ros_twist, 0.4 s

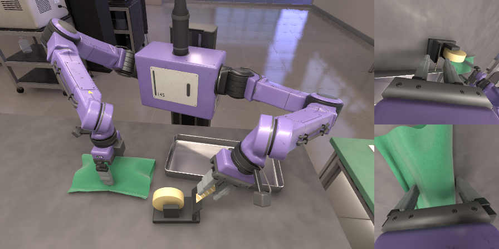R 490 -62 21, 0 0 -100, -97 -24 0, 94. L 524 251 108, 18 -47 -87, 30 -81 50, 36. Base. Camera 817 289 566, -72 -24 -65, -33 94 1

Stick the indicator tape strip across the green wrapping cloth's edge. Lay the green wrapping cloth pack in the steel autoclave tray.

right_twist: {linear: {x: 0.000, y: 0.000, z: -0.001}, angular: {x: 0.00, y: 0.00, z: 0.00}}
right_gripper: {position: 0.054}
left_twist: {linear: {x: 0.000, y: 0.000, z: -0.002}, angular: {x: 0.00, y: 0.00, z: 0.00}}
left_gripper: {position: 0.000}
cmd_vel: {linear: {x: 0.000, y: 0.000}, angular: {z: 0.000}}
